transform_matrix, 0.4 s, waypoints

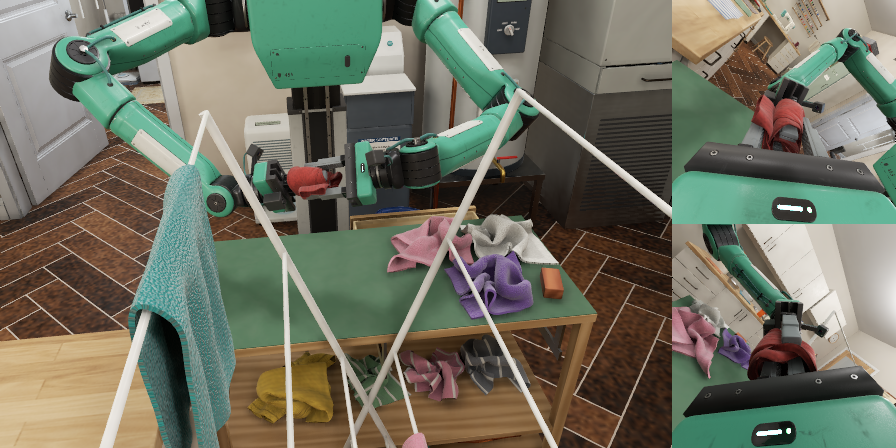R 575 -31 1061, 23 95 21, 39 -29 88, 10. L 576 -52 1061, -25 -95 -20, -78 7 63, 47. Base. Camera 1498 -81 1531, -85 7 -53, 10 99 -4
right matrix: -0.892 0.387 0.233 0.575 0.123 -0.287 0.950 -0.031 0.435 0.876 0.209 1.061; gripper: 0.010
left matrix: 0.581 -0.776 -0.246 0.576 -0.306 0.071 -0.949 -0.052 0.754 0.627 -0.196 1.061; gripper: 0.047
base: 0.000 0.000 0.000

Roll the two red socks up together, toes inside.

right matrix: -0.892 0.387 0.234 0.576 0.124 -0.288 0.950 -0.032 0.434 0.876 0.209 1.061
left matrix: 0.582 -0.775 -0.245 0.581 -0.306 0.071 -0.949 -0.036 0.754 0.627 -0.196 1.064
